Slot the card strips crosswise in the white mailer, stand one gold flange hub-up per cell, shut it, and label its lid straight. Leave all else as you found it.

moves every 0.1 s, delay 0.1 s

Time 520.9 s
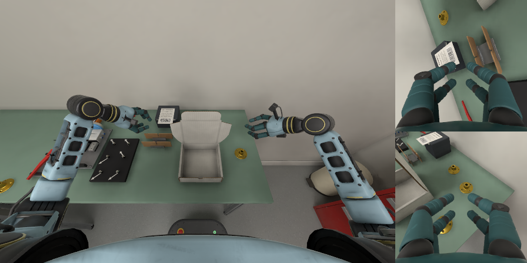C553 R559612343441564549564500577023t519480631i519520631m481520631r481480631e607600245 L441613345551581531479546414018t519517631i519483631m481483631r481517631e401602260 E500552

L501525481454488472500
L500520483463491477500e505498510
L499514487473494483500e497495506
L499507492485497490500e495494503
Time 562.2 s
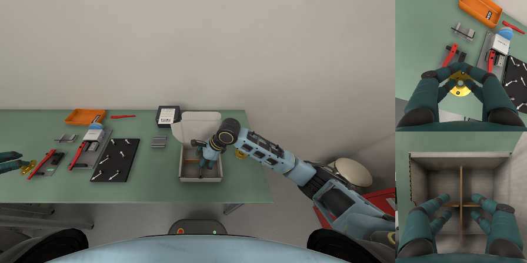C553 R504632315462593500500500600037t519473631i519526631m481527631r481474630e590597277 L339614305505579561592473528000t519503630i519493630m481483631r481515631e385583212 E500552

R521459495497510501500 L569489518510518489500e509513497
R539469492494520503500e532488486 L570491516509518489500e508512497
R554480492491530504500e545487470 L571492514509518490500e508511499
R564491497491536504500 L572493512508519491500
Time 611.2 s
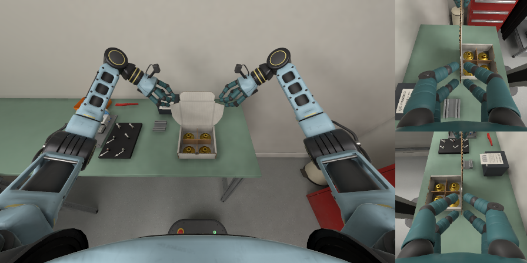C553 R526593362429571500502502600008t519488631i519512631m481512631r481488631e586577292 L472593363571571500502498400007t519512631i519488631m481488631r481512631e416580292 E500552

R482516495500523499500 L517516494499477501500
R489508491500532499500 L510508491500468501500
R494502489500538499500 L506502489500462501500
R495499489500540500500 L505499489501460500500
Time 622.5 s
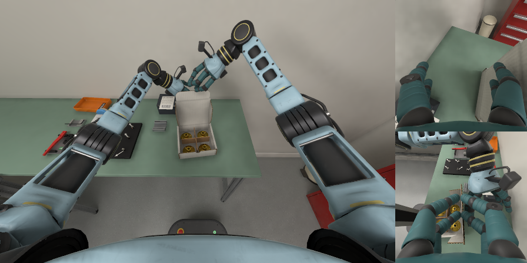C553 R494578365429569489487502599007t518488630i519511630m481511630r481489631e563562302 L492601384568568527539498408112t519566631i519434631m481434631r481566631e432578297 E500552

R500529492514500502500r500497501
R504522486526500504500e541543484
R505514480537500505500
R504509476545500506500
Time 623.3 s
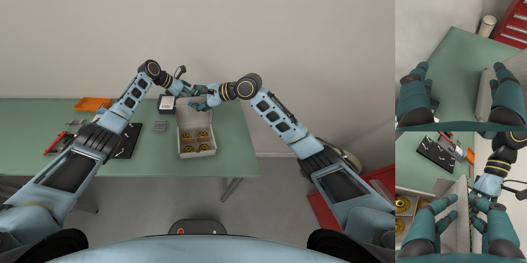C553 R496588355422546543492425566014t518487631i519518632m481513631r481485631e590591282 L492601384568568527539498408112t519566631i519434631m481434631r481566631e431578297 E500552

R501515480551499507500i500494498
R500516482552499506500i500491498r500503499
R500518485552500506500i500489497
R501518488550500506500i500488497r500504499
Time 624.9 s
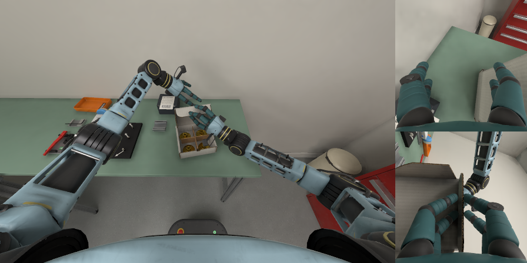C553 R496594350420487559503402483006t518487631i519509629m481513631r481487631e599597268 L492601385568568527539498408112t519566631i519434631m481434631r481566631e431577298 E500552

R499481508449499493500i500496498e483506510
R500479506452500493500i500498499
R501476498459500494500i500499500
R502475490470500495500i500501501
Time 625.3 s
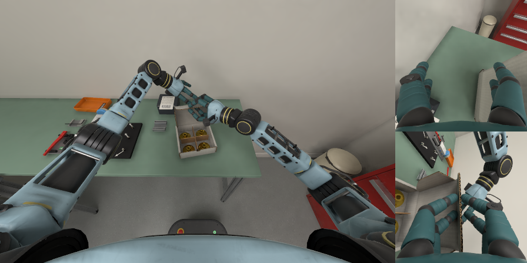C553 R496587351420530552495410544004t518487631i519507628m481513631r481486631e594597273 L492601384568568527539498408112t519566631i519434631m481434631r481566631e431577297 E500552

R502478484482500497500i500502501
R502485485i500505502
R501492490497500499500i500505502
Ri500505502
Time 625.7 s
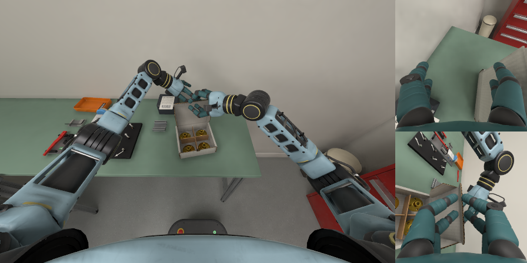C553 R496582347421537548494416554007t518487631i519510630m481513631r481487631e594594276 L492601384568568527539498408112t519566631i519434631m481434631r481566631e431578297 E500552

hold
hold
hold
R499496495496503500500t500504500i500495500m500495500r500505500
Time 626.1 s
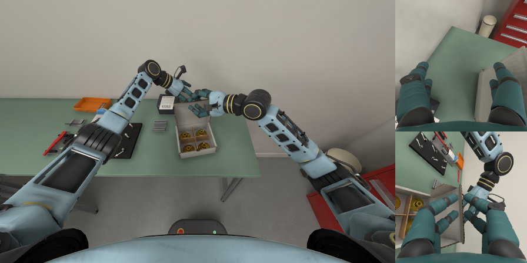C553 R496582347421538548493416554010t518487631i519513631m481513631r481487631e594594276 L492601384568568527539498408112t519566631i519434631m481434631r481566631e431577297 E500552

R499492490490507500500
R499488482482513499500t500504500i500495500m500495500r500505500
R499486476475519499500t500504500i500495500m500495500r500505500 L499499498
R500489472470523499500t500504500i500495500m500495500r500505500 L496496497500498499500
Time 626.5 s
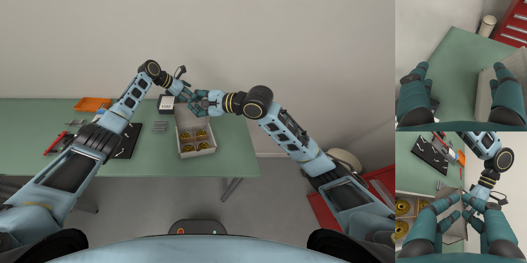C553 R496579341429550551503431572000t518492631i519507631m481507631r481493631e591593279 L492601384568568527539498408112t519566631i519434631m481434631r481566631e431578297 E500552

R501496471467524501500t500504500 L493493495499495499500
R503505471466524502500t500503498i500494497m500494497r500506497 L487487492498489499500
R505513472466524503500t500511494i500482490m500481490r500518490 L485484489497485498500
R506520472466524504500t500519489i500470480m500470480r500529481 L491485483494486497500
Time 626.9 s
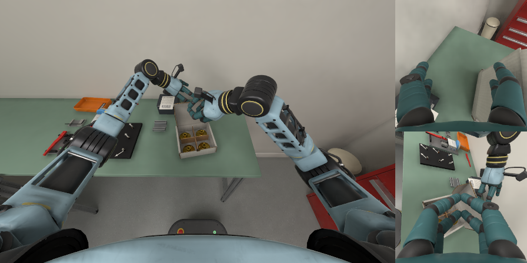C553 R498581331442567545529465589000t518494630i519505631m481505631r481495631e585592284 L488597382565568535551495414112t519566631i519434631m481434631r481566631e426580295 E500552

R508524472466525505500t500524486i500465474m500464474r500535474 L501490478492489496500
R509529471468527504500m500465474 L512500475489494495500
R511533470471530504500 L518509473487498494500
R511540467475532503500 L519519473486500493500r500501500
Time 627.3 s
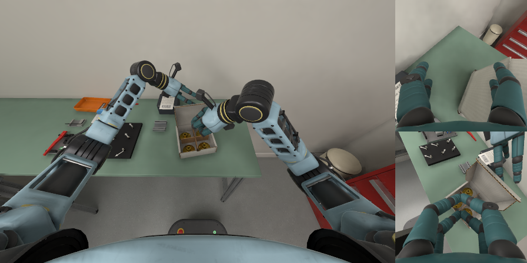C553 R502592321451579536559500580000t518495630i519504631m481505631r481495631e582598281 L491597374566568531557481420112t519566631i519434631m481434631r481565631e423585292 E500552

R510543466480532503500 L516525474486501492500
R508539471485527502500 L511531476486501492500
R506529478491520501500 L507534478486501491500r500503499
R504517487495511501500 L505537482486501492500
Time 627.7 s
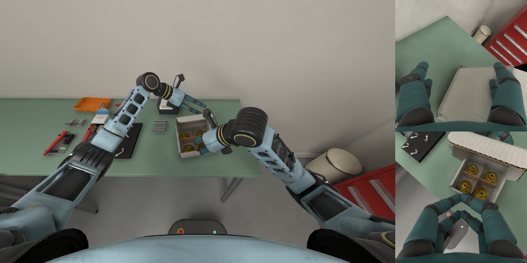C553 R505604313459584536580513559000t518495630i519504631m481505631r481495631e582605271 L495607367573566520554464424112t519566631i519434631m481434631r481566631e424591289 E500552

R502508494498505500500 L504538485485502493500
L504536488485503496500
L504532490486504499500
L503524493489504501500
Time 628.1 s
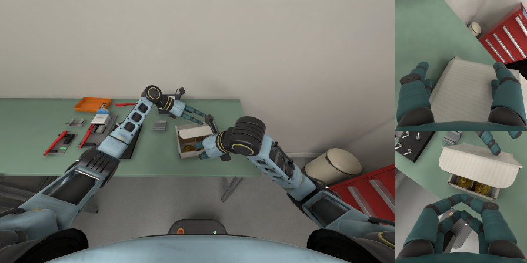C553 R505606312461585536582514555000t518495630i519504631m481505631r481495631e583606270 L497619362577563506549447431112t519566631i519434631m481434631r481569630e427594287 E500552

L502516495493504502500r500498501
L501508497496502502500r500496502
hold
Lr500494502
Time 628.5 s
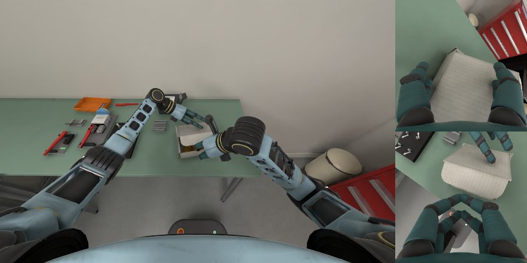C553 R505606312461585536582514555000t518495630i519504631m481505631r481495631e582606270 L497624361576565499547442433112t519566631i519434631m481434631r481570630e430592289 E500552

hold
Lr500493503
R500500500
R499505503 L500500499499499499500r500493503
R499511506 L500501498497498497500
R499515508 L500502498496497496500r500494502
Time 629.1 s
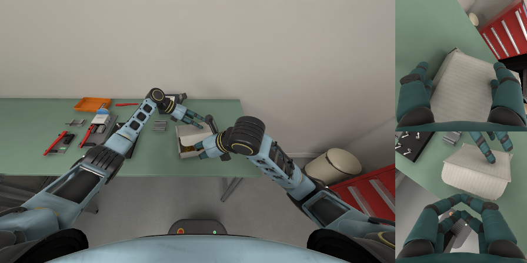C553 R505607313461585536582514555000t518495630i519504631m481505631r481495631e583606269 L497624361577564499548442434112t519566631i519434631m481434631r481566631e430592289 E500552

R499516508500499500500 L500502498496497496500
R499517506500500499500e504500498 L500501498497498497500
R499517504501501498500e503500498
R498518504501502497500e501500499 L500501498499500500500r500498500
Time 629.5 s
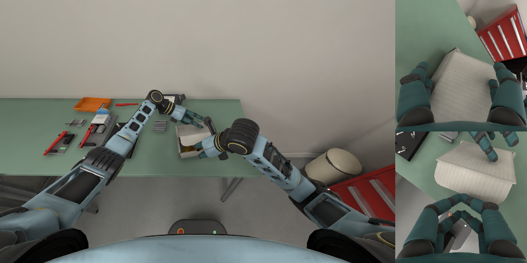C553 R504613315461585536582514555000t518495630i519504631m481505631r481495631e584607268 L497624361580560498547436439112t519566631i519434631m481434631r481564632e430593288 E500552

R498519505501502496500 Lr500499500
R498523507500503495500 L501502498501503503500
R497526508500503495500 L501503497502504505500r500501500
R497524510500503496500 L502504496502505506500r500503499
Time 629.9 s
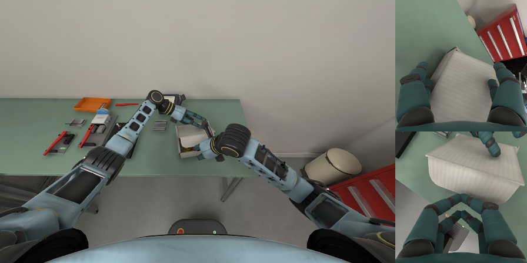C553 R504621318468587537585509553000t518495630i519504631m481505631r481495631e583607268 L497625360578563496547438437112t519566631i519434631m481434631r481563632e431592289 E500552

R497520510500503497500 L502504496502505506500
R498515508500503497500 L502504496503505507500
R498513505 L502504497503504507500m500500501
R499511503500502499500 L503504497503504507500
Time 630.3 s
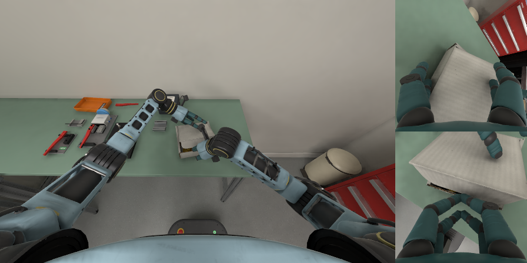C553 R503627321472588538586506550000t518495630i519504631m481505631r481495631e581608268 L498627359573568494547443433112t519566631i519434631m481434631r481565631e432591290 E500552

R500509500 L503504497503504506500m500501501r500501500
R500507499 L502504497502503505500
R501506498 L501504497502502504500
R501503496 L501503497501502503500
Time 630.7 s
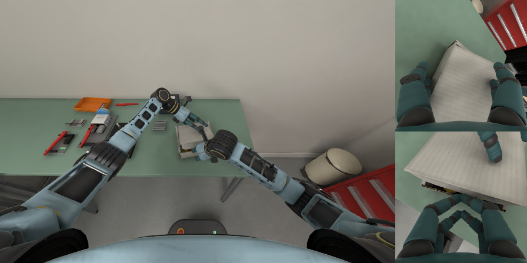C553 R503630321473588538587505549000t518495630i519504631m481505631r481495631e581609267 L498628359568573493548449429112t519566631i519434631m481433631r481566631e433590291 E500552

R501500494 Lm500502500
R501498493 L501501497501501501500
R501497493
R502495493501497498500 L501501498502501502500
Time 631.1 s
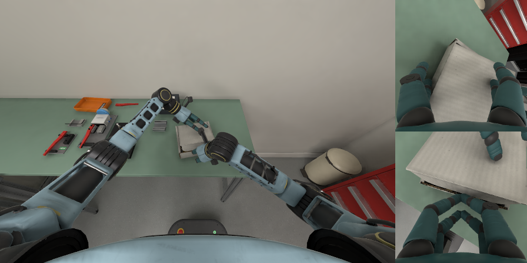C553 R503631320473588538587506549000t518495630i519504631m481505631r481495631e582609265 L498629358566575493548450428112t519566631i519434631m481434631r481566631e433590291 E500552

R502492494502494497500 L501501498503501502500r500499500
R502485497504490498500 L501502498504501503500
R502479500506489500500 L501503498503501504500
R501478502506491501500 L501503498503501503500m500500501
